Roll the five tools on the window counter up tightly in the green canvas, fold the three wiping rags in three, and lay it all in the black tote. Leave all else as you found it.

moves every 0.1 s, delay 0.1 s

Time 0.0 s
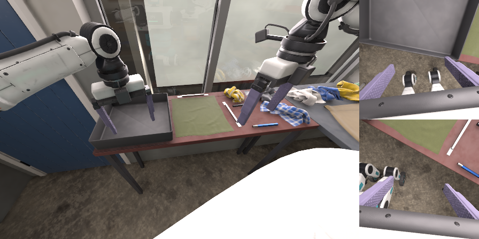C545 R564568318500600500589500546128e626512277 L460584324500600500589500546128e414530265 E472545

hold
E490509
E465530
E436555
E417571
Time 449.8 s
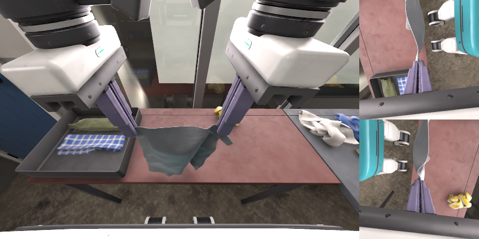C548 R524552286495600500502500600002e601492273 L475555287507600500498500400002e397494273 E500549

hold
hold
hold
hold
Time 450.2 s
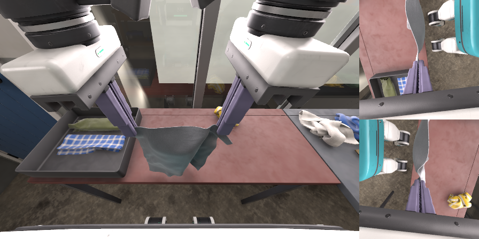C548 R524552286495600500502500600002e601492273 L475555287507600500498500400002e397494273 E500549

hold
hold
hold
hold
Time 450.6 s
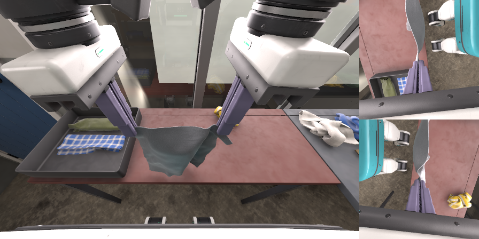C548 R524552286495600500502500600002e601492273 L475555287507600500498500400002e397494273 E500549

hold
hold
hold
hold
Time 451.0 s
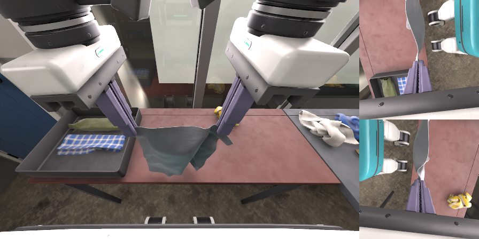C548 R524552286495600500502500600002e601492273 L475555287507600500498500400002e397494273 E500549

hold
hold
hold
hold
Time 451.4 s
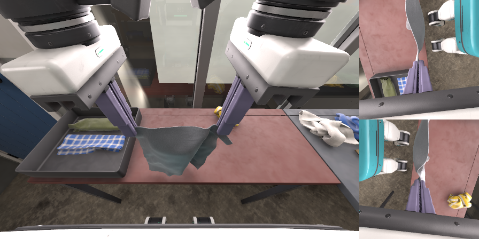C548 R524552286495600500502500600002e601492273 L475555287507600500498500400002e397494273 E500549

hold
hold
hold
hold
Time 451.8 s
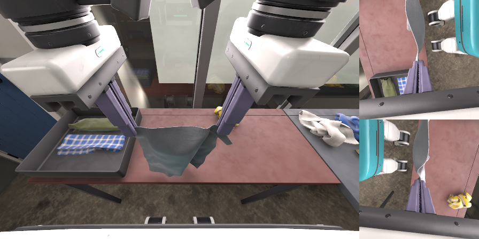C548 R524552286495600500502500600002e601492273 L475555287507600500498500400002e397494273 E500549

hold
hold
hold
hold
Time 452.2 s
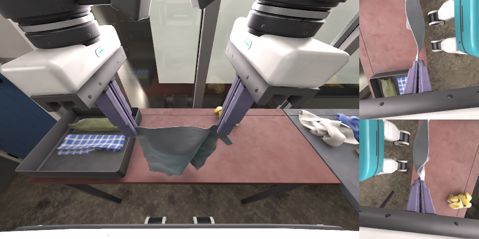C548 R524552286495600500502500600002e601492273 L475555287507600500498500400002e397494273 E500549

hold
R500501501500500502500 L500497501500500502500
R501502502500500504500 L500495501500500504500
R502503502500500505500 L500494501500500505500
R501503501500500505500 L499494501500499505500
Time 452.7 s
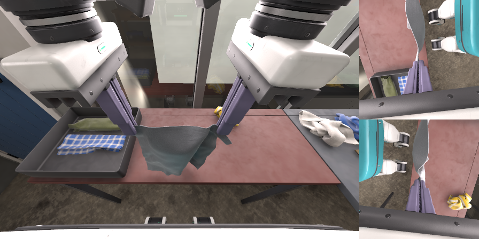C548 R524553286492600500502500600002e603493272 L475554287504600500498500400002e399493273 E500549

R501503501500500505500 L499494502500499504500
R501502501500499505500 L499494502500500504500
R501502501500499506500 L499493501500500505500
R501503501500500505500 L499494501500500504500
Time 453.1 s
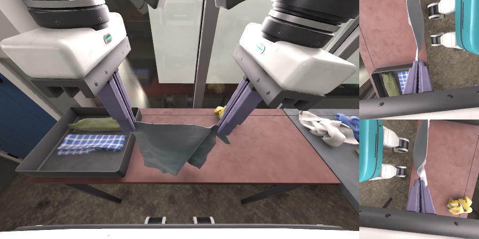C548 R525554287484599500501500600002e608497271 L475551288497600500499500400002e403490274 E500549

R501502501 L500497501500500503500
hold
hold
hold
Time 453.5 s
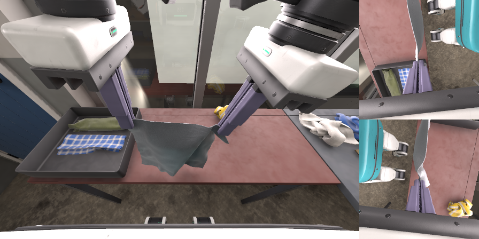C548 R525555287480598501502500600002e611500270 L474549288493600500499500400002e406488275 E500549

hold
hold
hold
hold
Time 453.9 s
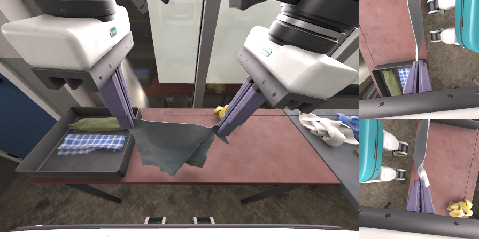C548 R525555287480598501502500600002e611500270 L474549288493600500499500400002e405488275 E500549

hold
hold
hold
R501500500495499495500 L500500501501500499500
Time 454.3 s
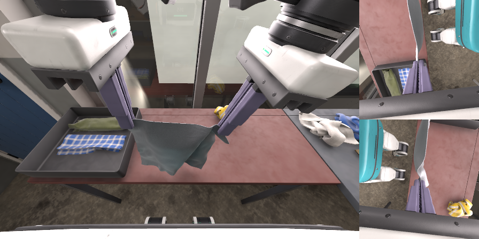C548 R525555287480598501502500600002e611500270 L474549288493600500499500400002e405488275 E500549

R502499499491498490500 L500500501502500498500
R502499500490498488500e473489515 L499500502502500497500
R502500500490498487500 L499500502502500497500
R502499499490498487500 L500500502502500498500
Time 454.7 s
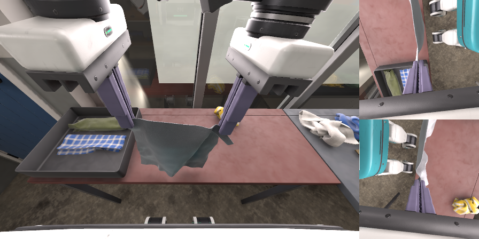C548 R526554287494599488500512599002e604497275 L474549288496600503498503400002e404489274 E500549

R502499500490498488500 L500500502502500498500
R503499500490498488500 L500499502503500497500
R503500500490498488500 Le494499494
R501499500492497487500 L500500501502500498500
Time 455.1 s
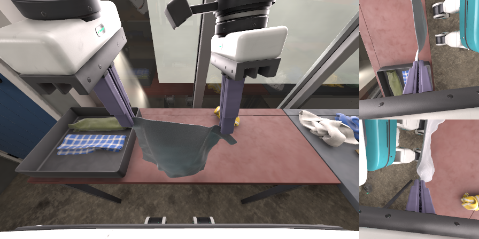C548 R527554287513595472501528596002e591495282 L474549289500600506498506400002e401490273 E500549

R502499500495496487500 L500500502501500498500
R502499501496495487500e471495505 L500500502501500497500
R502498502496494488500e470491502 L500500502501500497500
R501498502495495488500e469490499 L500500502502500498500
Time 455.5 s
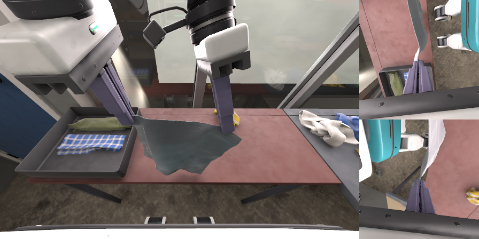C548 R528553287533588466501536593002e578494286 L474549290503600508498508400002e399490271 E500549

R501498502496495487500e467489497 L500500501502499498500
R502498502496495487500e464484491 L500499501501499498500
R501498502496495489500e463481486 L499499501501500498500
R501499501498497493500e476488489 L500500501
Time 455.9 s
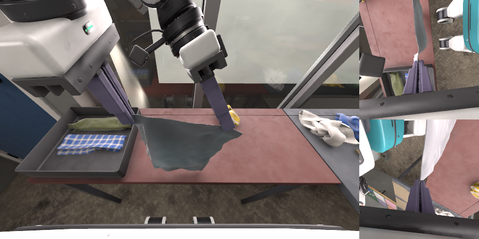C548 R528552288552577463502543590002e563488284 L474549291506599510499510401002e397491270 E500549

L500500501500500499500
hold
hold
R499500500
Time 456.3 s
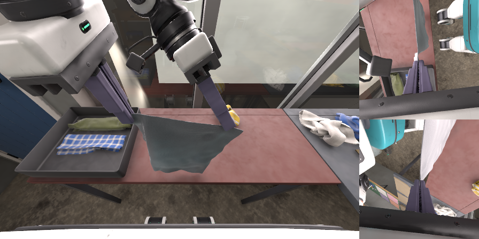C548 R528552288555575463502543590002e557485282 L474549291507599510499510401002e396491270 E500549

hold
R500500500499500500500
hold
hold
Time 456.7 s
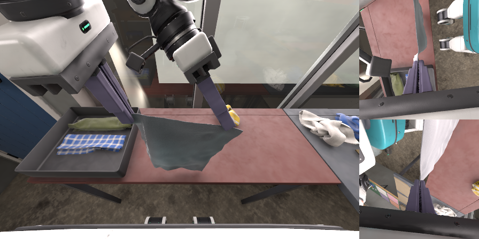C548 R528552288555574463502544590002e557485282 L474549291507599510499510401002e396491270 E500549

hold
hold
hold
hold
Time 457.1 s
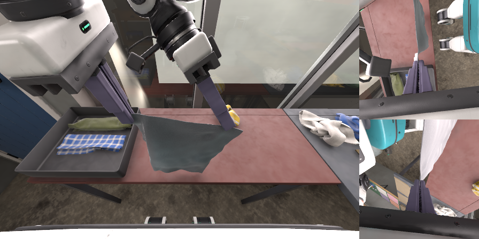C548 R528552288555574463502544590002e557485282 L474549291507599510499510401002e396491270 E500549

hold
hold
hold
hold
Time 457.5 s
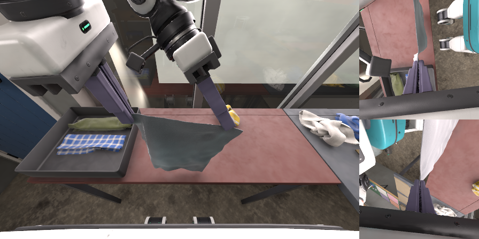C548 R528552288555574463502544590002e557485282 L474549291507599510499510401002e396491270 E500549

L500501499
R500501499 L500504499500500502500
R500502499500500501500 L499507499500500503500
R500502498 L499508498500500503500
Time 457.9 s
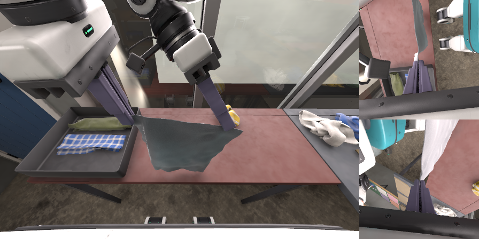C548 R528552288555574463502544590002e557485282 L474550291505599510499510401002e397491270 E500549

R500502498500501501500 L500508498500500503500
R500502498500501501500 L500509498500500504500
R500502498500501502500 L499509498500499504500
R500502498 L499508498500499503500
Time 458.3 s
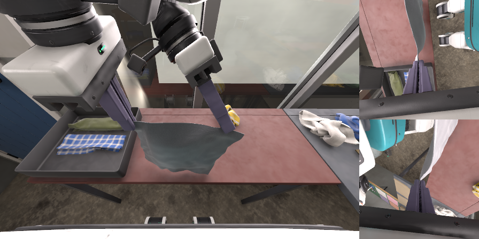C548 R528553287554576462502544590002e558485282 L474554290500599510498510401002e399491272 E500549

R499502498 L499508498501500503500
hold
hold
hold
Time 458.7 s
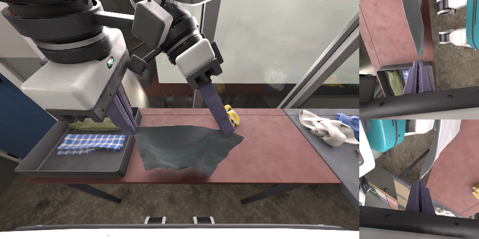C548 R528554287553576462501544590002e559485282 L473556289497599511498511401002e401490273 E500549

hold
hold
hold
hold
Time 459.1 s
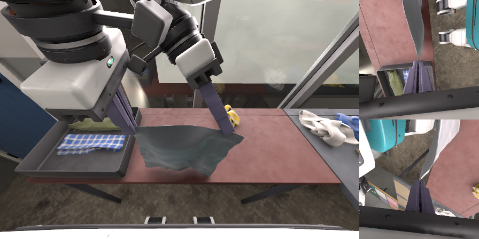C548 R528554287553576462502544590002e559485282 L473556289497599511498511401002e401490273 E500549

hold
hold
hold
hold
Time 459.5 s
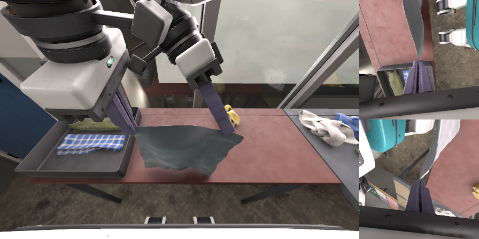C548 R528554287553576462502544590002e559485282 L473556289497599511498511401002e401490273 E500549

hold
hold
hold
hold
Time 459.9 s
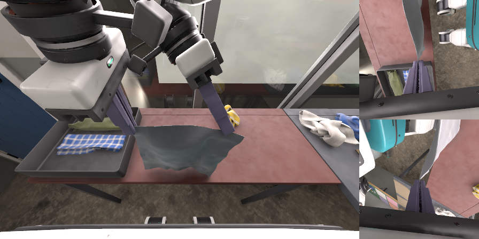C548 R528554287553576462502544590002e559485282 L473556289497599511498511401002e401490273 E500549

hold
hold
hold
R500505500500500501500 L500505501500500499500
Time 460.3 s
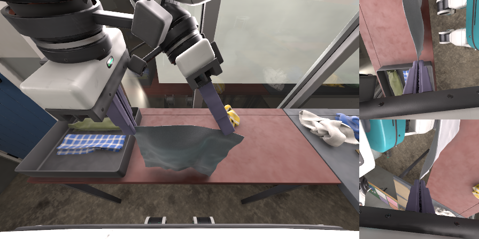C548 R528554287553576462502544590002e559485282 L473556289497599511498511401002e401490273 E500549

R500510501e501500501 L500509502500500498500
R500513504501501501500 L500512503500500498500
R500514505502501501500 L501514505500500497500
R501517507502501502500 L501517507500500497500e495508502
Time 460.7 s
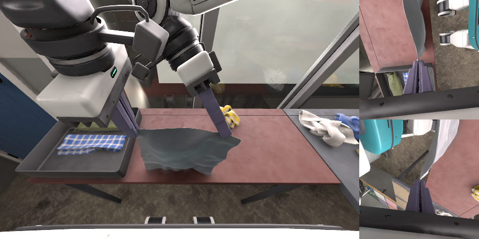C548 R528559288551577463502543590002e559486283 L474561290499599511498511401002e400492274 E500549

R500519509503501503500 L501518509500500497500
R499520512504501504500 L500520512500500497500
R499522514504501504500 L500521514500500496500
R500523516505501504500e503506504 L500522516500500497500
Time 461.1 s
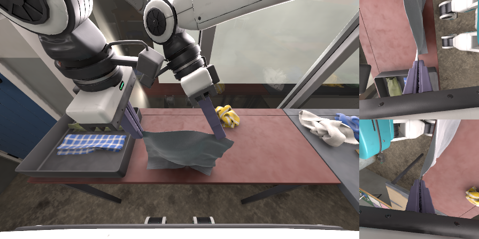C548 R528567292547581466501538592002e561489285 L474569295504599510498510401002e397497276 E500549

R500523517506501504500e503504503 L501522517499500498500
R500522518507501504500e504505504 L501522517
R500523519507502505500e505507505 L500522518499500498500
R499524520507502505500e505507504 L500522520
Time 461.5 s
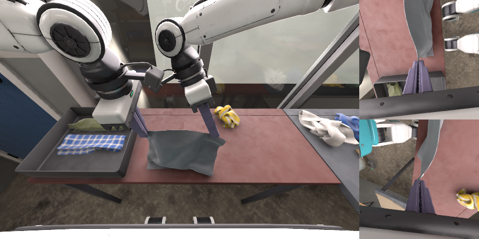C548 R528577300542587473501530595002e562492287 L474579302507599508498508400002e397503279 E500549

R499523521507501505500 L500522520499500498500
R499523523507501504500 L501522521498500499500
R499523524507501504500 L500523523498500499500e507511510
R500524525507500505500 L500523524498500499500
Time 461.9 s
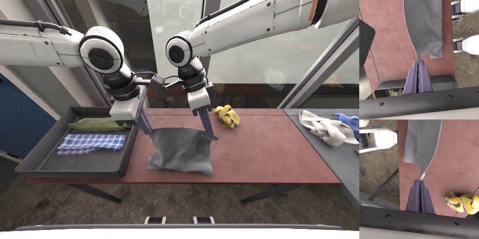C548 R528588309536591480502520598002e564495289 L474589311509599505498505400002e397509283 E500549

R500523525507500505500 L500521524498499499500
R499521526506501505500 L501521524497500499500
R499520526506501504500e507518508 L500520525497500499500
R500519526505500504500 L500518525498500500500
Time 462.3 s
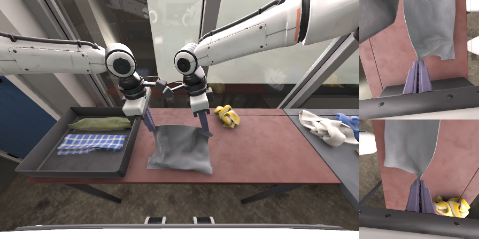C548 R528597321529595489502511599002e566501292 L475599322511599500498500400002e401515288 E500549

R500518526503500503500 L500517525498500500500
R500516526502500502500 L500516525498500500500
R499515525502500502500 L500515525498500500500
R499514524503500503500 L501513523498500500500e517509510
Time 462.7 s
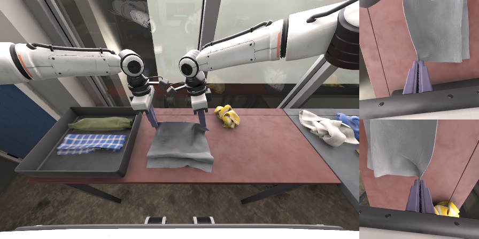C548 R528605332525597492501508600002e567509296 L475606333510599496498496400002e407522293 E500549

R500513524e500520506 L501512523497500500500e518509509
R500513524501500501500 L500512523497500500500e519511509
R500513524499500501500 L500513524498499500500
R500511524499500501500 L500512524498500500500
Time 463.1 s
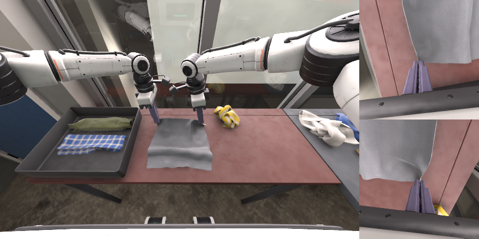C548 R528611342522597493502507600002e565518299 L475612343510599491498491400002e415527297 E500549

R500511522 L500511522498500500500
R500509518500500501500 L500508517498500500500
R500505512499500501500 L500505512498500500500
R500502506 L500502506
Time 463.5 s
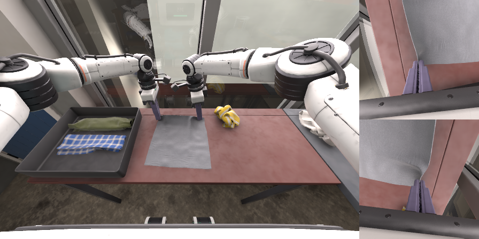C548 R528615351521597491502509600002e559527300 L475616352511599487497487401002e424533300 E500549

hold
hold
hold
R500500500 L500500500499500500500
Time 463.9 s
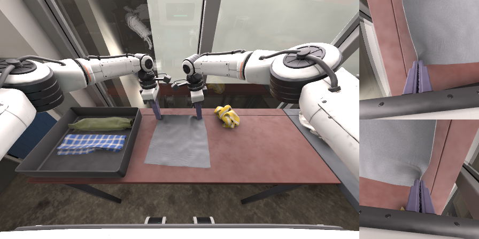C548 R528616352520597491501509600002e558529300 L475616353510599487497487401002e427534301 E500549

R500500500500500500510 L500500500499500500510
hold
hold
hold
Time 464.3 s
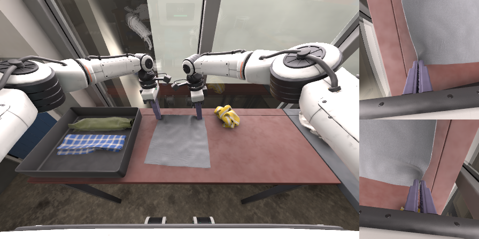C548 R528616352520597491502509600012e558529300 L475616353510598486497486401010e427535301 E500549

R500500500500500500512 L500500500500500500512
R500500500
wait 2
R500500501 L500500501
R500500502 L500500502
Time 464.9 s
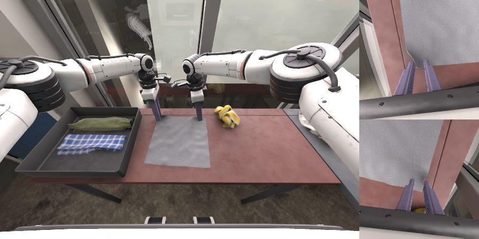C548 R528616352520597491502509600024e558529300 L475616353510598486497486401024e427535301 E500549

R499499502 L500500502
R499494504 L500495504
R499489506 L500488506
R499484507 L501483507
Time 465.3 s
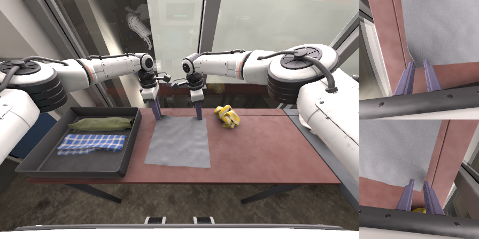C548 R528615353521597491501509600024e556529300 L475615354510598486497486401024e428535301 E500549

R499481505501500500506 L501481505500500501506
R501483502502500503500 L499483502502500502500
R503486498502500505512 L498485498504500503512
R505487495502501507500e528480497 L498487494505500503500e486482496
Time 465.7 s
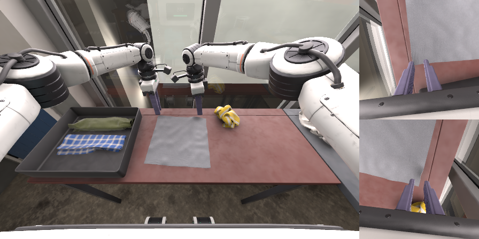C548 R528608355519598492501508600030e557526300 L475608356509599487498487401027e430531301 E500549

R506489492503501507506 L498488492505500503506
R508489488503500507500 L497489488504500503500
R509490485502500507506 L496490485504500503506
R511491482502500507500 L495491483504500504500
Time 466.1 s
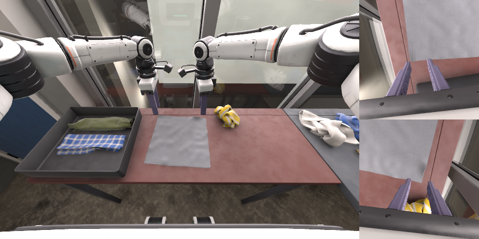C548 R530602352509600497501503600042e571517298 L474602352504600494498495400042e423524299 E500549

R512493481502500506500 L495492481504500503500
R508496487501500504500 L497495488
L498499496
hold
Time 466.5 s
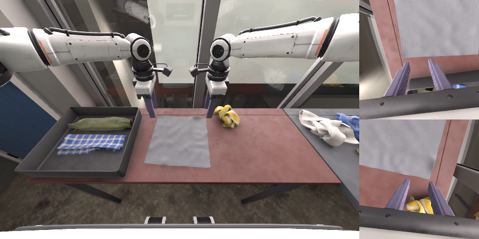C548 R534599345500600500501500600048e586513293 L472599346501600501498501400048e416519296 E500549

hold
R498511491500502500500 L503510495500501501500
R497522483e504502499 L504521490500502501500e501503502
R497525481500502500500 L504525488500502500500
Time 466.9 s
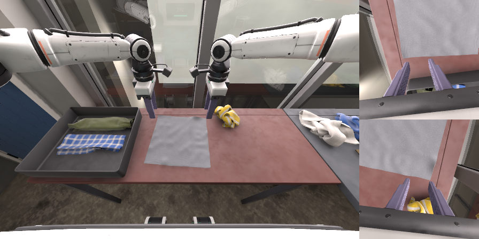C548 R534601343500600500502500600048e586513293 L472601345500600500498500400048e416519296 E500549

R497521484500503500500 L504522490500502500500
R498520488500503500500 L502520493500503500500
R499518492500502500500 L502518495500503500500
R499516495 L500516497
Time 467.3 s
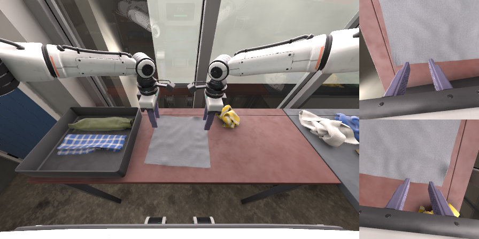C548 R533611336500600500506500600048e588515293 L474611340500600500494500400048e416523297 E500549

R500514497500501500500 L500515497
R500512499 L500512498
R500510500e497503502 L500510499
R500507500e497500501 L500507500
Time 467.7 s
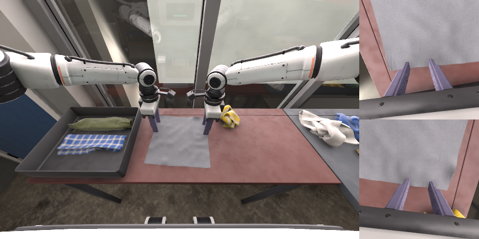C548 R533617335500600500508500600048e588518294 L474617339500600500492500400048e416526297 E500549

R500505500 L500505501
R500503500 L500503500
R500502500 L500502500
L500501500
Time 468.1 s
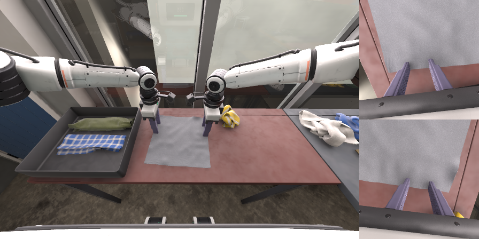C548 R533620335500600500508500600048e587519294 L474620339500600500492500400048e416527297 E500549

hold
R500502500500500500495 L500501500500500500495
hold
hold
hold
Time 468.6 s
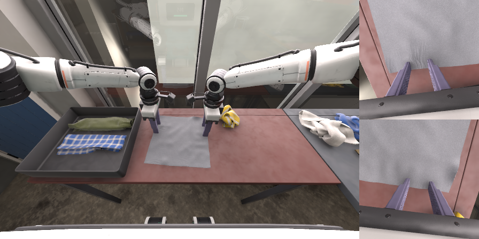C548 R533620335500600500508500600048e587519295 L474620339500600500492500400043e416528298 E500549

hold
hold
R500501500500500500495 L500501500500500500495
hold
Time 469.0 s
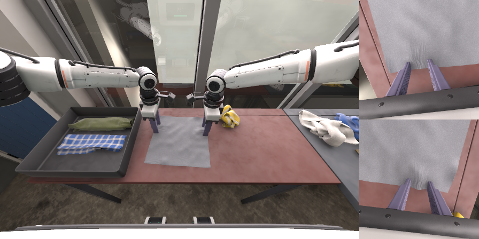C548 R533620335500600500508500600038e587519295 L474620339500600500492500400038e416528298 E500549

R500501500500500500495 L500501500500500500495
hold
R500502500500500500496 L500501500500500500496
hold
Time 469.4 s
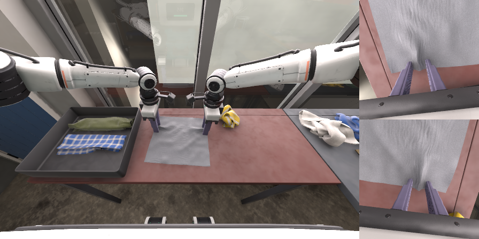C548 R532620335500600500508500600029e587519295 L474620339500600500493500400029e416528298 E500549

R500501500500500500495 L500501501500500500495
hold
hold
R500501500500500500495 L500501500500500500495
